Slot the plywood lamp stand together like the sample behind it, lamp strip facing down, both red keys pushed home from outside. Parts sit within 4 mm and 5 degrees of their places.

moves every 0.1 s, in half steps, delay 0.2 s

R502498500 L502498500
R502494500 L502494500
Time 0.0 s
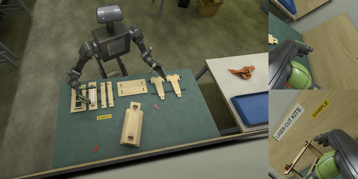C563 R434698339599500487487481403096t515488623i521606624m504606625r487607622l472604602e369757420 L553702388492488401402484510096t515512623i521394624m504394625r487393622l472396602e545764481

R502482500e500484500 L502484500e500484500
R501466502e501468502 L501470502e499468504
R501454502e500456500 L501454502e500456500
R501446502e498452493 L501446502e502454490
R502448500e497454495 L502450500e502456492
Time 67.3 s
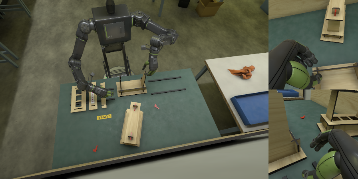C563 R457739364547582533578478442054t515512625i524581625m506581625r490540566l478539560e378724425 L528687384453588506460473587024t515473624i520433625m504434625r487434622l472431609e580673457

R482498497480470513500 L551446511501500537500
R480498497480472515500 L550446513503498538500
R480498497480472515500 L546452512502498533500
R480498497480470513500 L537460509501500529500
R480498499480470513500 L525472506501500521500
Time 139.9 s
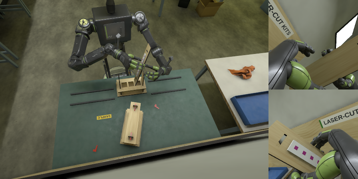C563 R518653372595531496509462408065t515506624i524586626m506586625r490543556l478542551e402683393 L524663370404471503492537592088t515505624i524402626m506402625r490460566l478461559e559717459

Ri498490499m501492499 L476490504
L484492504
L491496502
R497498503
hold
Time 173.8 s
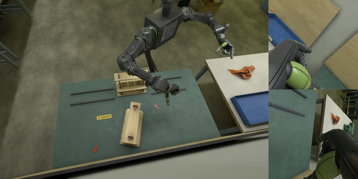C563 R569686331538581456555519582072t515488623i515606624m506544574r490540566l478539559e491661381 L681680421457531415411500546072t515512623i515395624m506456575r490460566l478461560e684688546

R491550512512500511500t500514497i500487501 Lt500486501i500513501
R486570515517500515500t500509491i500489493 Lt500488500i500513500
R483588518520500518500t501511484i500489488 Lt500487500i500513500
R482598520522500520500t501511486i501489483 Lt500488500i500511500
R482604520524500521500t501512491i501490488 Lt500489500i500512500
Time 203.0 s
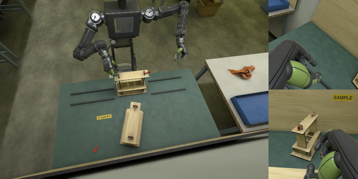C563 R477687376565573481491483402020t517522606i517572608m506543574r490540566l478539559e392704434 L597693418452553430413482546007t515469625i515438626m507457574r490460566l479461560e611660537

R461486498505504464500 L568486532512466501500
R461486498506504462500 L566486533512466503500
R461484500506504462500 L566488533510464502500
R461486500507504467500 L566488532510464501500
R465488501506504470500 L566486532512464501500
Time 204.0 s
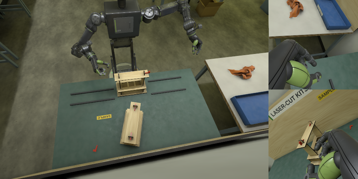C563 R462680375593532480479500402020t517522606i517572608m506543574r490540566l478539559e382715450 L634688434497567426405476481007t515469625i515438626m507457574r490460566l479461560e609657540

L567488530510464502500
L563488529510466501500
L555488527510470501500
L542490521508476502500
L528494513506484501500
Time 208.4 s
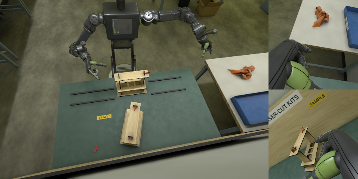C563 R445679370590531470469500405071t515488623i515604624m506543574r490540566l478539559e371716453 L648685418519576438417479449071t515512623i516395624m507457574r490460566l479461560e610662503

B537479432
B540477427
B542476423
B544475420
R497498503 B545474418
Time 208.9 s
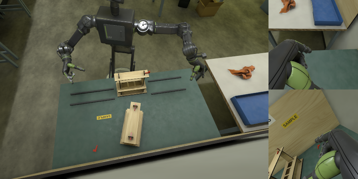C563 R407679362582531452449500414071t515488623i515604624m506543574r490540566l478539559e355716459 L616685365505576435408479468071t515512623i516395624m507457574r490460566l479461560e599662460

B545474418
L497494505500500500500 B544474418
B543475420
L500496506 B542476423
B540478427
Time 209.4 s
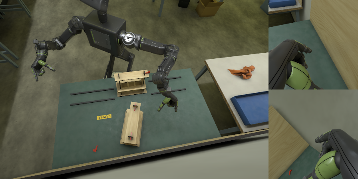C563 R348680367561531428424500435071t515488623i515604624m506543574r490540566l478539559e329716478 L546685301483576438402479500071t515512623i516395624m507457574r490460566l479461560e558662392

B537479432
B534481438
B531483445
B526486452
B521488461
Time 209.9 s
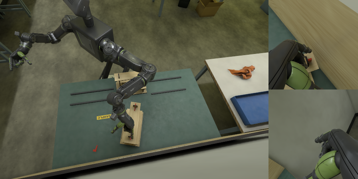C563 R310680382543531415411500455071t515488623i515604624m506543574r490540566l478539559e318716492 L487685272469576443405479523071t515512623i516395624m507457574r490460566l479461560e525662361

B517491470
B512494479
B506497489
hold
hold
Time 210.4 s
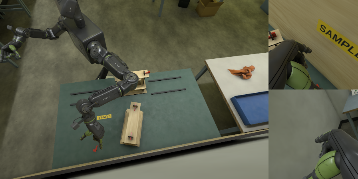C563 R288680395530531410405500468071t515488623i515604624m506543574r490540566l478539559e312716503 L448685261462576448409479536071t515512623i516395624m507457574r490460566l479461560e499662345

hold
hold
hold
hold
hold
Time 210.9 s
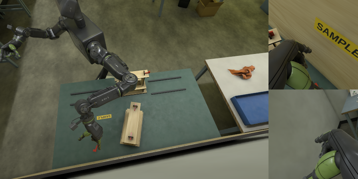C563 R289679395530531410405500468071t515488623i515604624m506543574r490540566l478539559e312716503 L449685261461576448409479536071t515512623i516395624m507457574r490460566l479461560e499662344

hold
hold
hold
Rt500509501i500491501 L498510501502498499500t500486501i500509501
Rt500511501i500488501 L494524500505498495500t500483499i500512501
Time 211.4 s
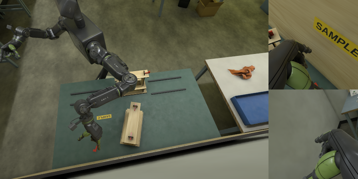C563 R289679395530531410405500468071t515488623i515604624m506543574r490540566l478539559e312716503 L449685261461576448409479536071t515512623i516395624m507457574r490460566l479461560e498662344

Rt500514501i500486501 L488550497508496492500t500485497i500513500
Rt500512500i500488500 L486570492513494489500t500490491i500512490
Rt500512500i500488500 L480590489516492486500t500488484i500513483
Rt500512500i500489500 L478600488519490482500t500489486i500511484
Rt500512500i500488500 L476604490519490482500t501489492i501510492
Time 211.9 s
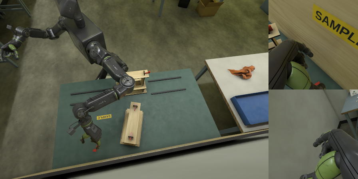C563 R289680395530531410405500468047t515503625i515588626m506543574r490540566l478539559e312716503 L447696260467581452407481532044t516493620i516412623m507457574r490460566l479461560e494666341

Rt500510500i500488500 L478604490519490482500t500499499i500500501
Rt500509500i500488500 L478604488519490482500t500495499i500504499m500500498r500500498l500500498
Rt500509500 L478602488519490484500t500497499i500504499m499500500r500500499l501500500
Rt500510500i500494500 L480600491516490486500i500501498r500500501
Rt500501499i500496499 L482596491516492486500t500501499i500502499m500500501r500500501l500500501
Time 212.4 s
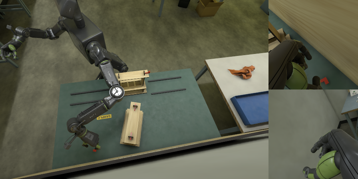C563 R289680395530531410405500468019t515521625i515568626m506543574r490540566l478539559e312716503 L441728256486594468402493520024t516480607i516426608m507457573r490460565l478461559e473683330

Rt500504499i501491498m500500498r500500498l501500498 L485584494511494488500t500499500i501504499m500500499r500500499l500500499e430534490
Rt500501500i500498500m500501500r500500501l501500500 L490568498506496493500t500502500i500501500m501500500r500500499l500499500
Rt500506499i500496499m500500499r500500499l500500499 L498546500503498497500t500498500i500503500m500500499r500500499l500500499
Rt500505499m500500497r500500497l500501498 L501526502t501499500i500499501m500500501r500500501l500500501
Rt499500500i500501500m500500501r500500501l500500501 L501508502
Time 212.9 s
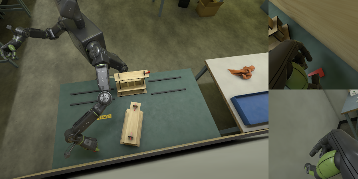C563 R288680395530531410405500468009t515528624i516560625m506544573r490540565l479539558e312716503 L438750254497597478401500514020t516478606i517430607m506457573r490460565l479461559e459691328

Rt500502500i500498500m500500499r500501500l501500500
Rm500500498r500501498l500500498
Rt500500501i500501500m500500501r500500501l500500501
Ri499505501 L500498502
Rr500500502l500500502 L501502502
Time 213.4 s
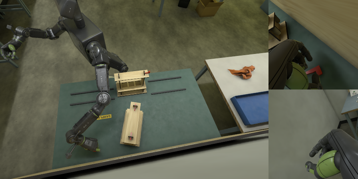C563 R289679395530531410405500468003t515532624i516558624m506544572r490541564l479539558e312716503 L438754254497598478401500514019t517477606i517429608m506457574r490460566l478461560e457692329

Rr500500501 L502508500498498500500
L502518499
L500524498498498500500
L500524500500498500500
L502522500500498502500
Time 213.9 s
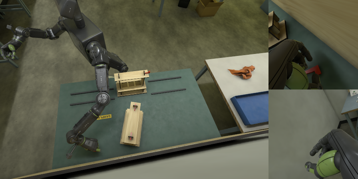C563 R289679395530531410405500468007t515531625i515562625m506544574r490540566l478539559e312716503 L438756253498597478401501513019t517477606i517429608m506457574r490460566l478461560e456693329

L501518502
L501514502t500495500i500505500
L500510502
L500506502i500505500
Li501505500
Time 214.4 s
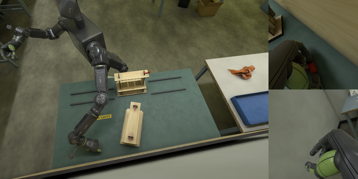C563 R289679395530531410405500468007t515531625i515562625m506544574r490540566l478539559e312716503 L438763253497597477401500511016t517475606i517432608m506457574r490460566l478461560e453696329

Li501505500
Lt500498500i501505500
Lt500501500i500501499m500500499l500500499
Lt500499500i500501499m500500497r500500497l501500497
hold
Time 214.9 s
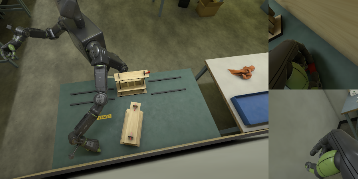C563 R288680395530531410405500468007t515531625i515562625m506544574r490540566l478539559e312716503 L438763253497597477401500511011t518472606i518437608m506457574r490460566l478461560e452696329

Lt500497500i500503500m500500497r500500497l501500497
Lm500500497r500500497l500500498
hold
Lm500500497r500499498l500499498
hold
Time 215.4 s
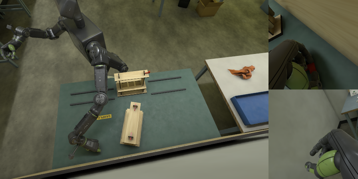C563 R288680395530531410405500468007t515531625i515562625m506544574r490540566l478539559e312716503 L438763253497597477401500511010t518471606i518436608m506456570r490460562l479461556e452696329

hold
Li501504499m500499499r500499498l500499499
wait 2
L501502502
L501498502
L501492502
L501482502
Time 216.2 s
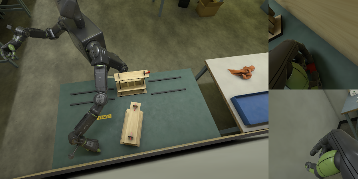C563 R288680395530531410405500468007t515531625i515562625m506544574r490540566l478539559e312716503 L438763253497597477401500511010t518471606i518436608m506456567r490458559l478459553e453696329

L501464502498500501500t499499499i500503498
L501448502495500505500r500500501l501501501
L503428505491500510500t500499499m500501501
L503410503488500515500
L503396503485500517500e560454501
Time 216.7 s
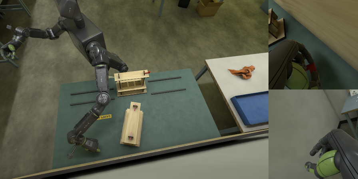C563 R289680395530531410405500468007t515531625i515562625m506544574r490540566l478539559e312716503 L438755253495597475401498512011t517471607i518436608m506456567r490458559l479460554e457694329

L501390502484500521500e559450505
L501388502482500522500
L501386502482500522500
L501386502482500520500
L501388502482500520500
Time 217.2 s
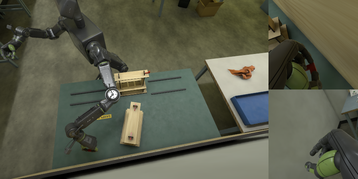C563 R289679395530531410405500468007t515531625i515562625m506544574r490540566l478539559e312715503 L438727252479589460402483513010t518471607i518436608m506457567r490458560l479460554e473682330

L500388502482500522500
L501390502482500522500
L501396502484500521500
L501410502485500517500
L500434502489500512500
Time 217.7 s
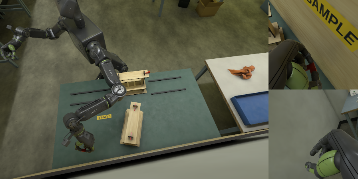C563 R289680395530531410405500468007t515531625i515562625m506544574r490540566l478539559e312716503 L437697252463576447407467517010t518471607i518436608m506457567r490458560l479460554e482674333

L500458502494500507500
L500478502497500503500
hold
hold
hold
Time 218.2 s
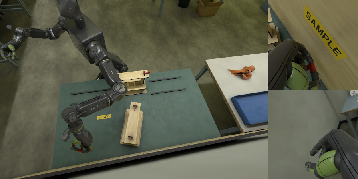C563 R289680395530531410405500468007t515531625i515562625m506544574r490540566l478539559e312716503 L437684252457569442410461520010t518471607i518436608m506457567r490458560l479460554e483671333

B499501502
B495502508
B490505518
B485507528
B480509536
B475511544
